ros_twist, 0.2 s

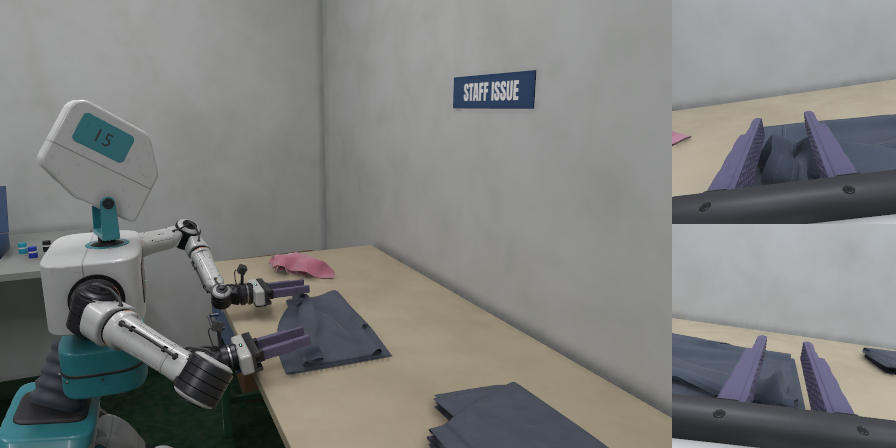R 508 -181 878, 99 3 14, 3 -100 0, 43. L 616 209 872, 100 3 0, 3 -100 0, 50. Base. Camera 187 -1430 1441, 31 93 -21, 95 -32 -2

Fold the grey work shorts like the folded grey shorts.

right_twist: {linear: {x: 0.000, y: 0.000, z: 0.000}, angular: {x: 0.00, y: 0.00, z: 0.00}}
right_gripper: {position: 0.047}
left_twist: {linear: {x: 0.000, y: 0.000, z: 0.000}, angular: {x: 0.00, y: 0.00, z: 0.00}}
left_gripper: {position: 0.050}
cmd_vel: {linear: {x: 0.000, y: 0.000}, angular: {z: 0.00}}
